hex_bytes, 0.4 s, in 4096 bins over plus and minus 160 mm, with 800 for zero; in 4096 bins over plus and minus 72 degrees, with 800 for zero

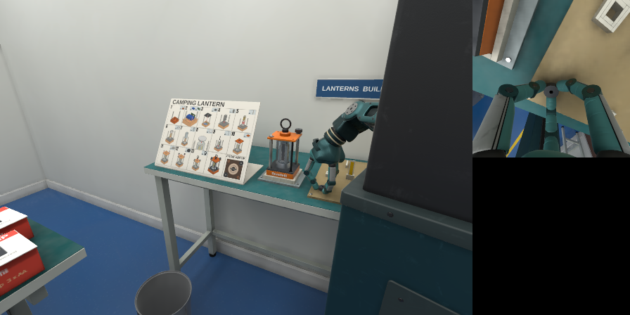R 268 355 660, 0 100 0, 89 0 -46, 20, tips 0 -19 151, 16 9 151, -15 9 151. Base. Camera 370, -1 35 94, 100 2 0

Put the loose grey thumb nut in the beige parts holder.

800800800800800800D6D80077E82A88286E84177985A841800800800
